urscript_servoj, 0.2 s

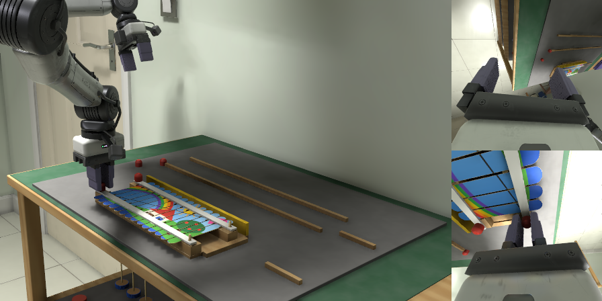R joints -38 23 -44 101 -13 -60 128, -6 -141 58, 0 0 -100, -96 -28 0, 17. L joints -33 24 14 122 50 -85 15, 223 330 235, 10 -38 -92, 22 -89 40, 94. Torso joints 658. Base. Camera -268 -1322 492, 41 87 -29, 91 -42 1
servoj([-0.6553, 0.4015, -0.7619, 1.7667, -0.2274, -1.0463, 2.2280]) # right
rq_move(209) # right
servoj([-0.5840, 0.4197, 0.2384, 2.1373, 0.8708, -1.4760, 0.2684]) # left
rq_move(0) # left
set_torso([0.658])
set_base([0.000, 0.000, 0.0000])

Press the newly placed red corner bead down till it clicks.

servoj([-0.6533, 0.3979, -0.7620, 1.7579, -0.2284, -1.0404, 2.2284]) # right
rq_move(169) # right
set_base([0.000, 0.000, 0.0001])
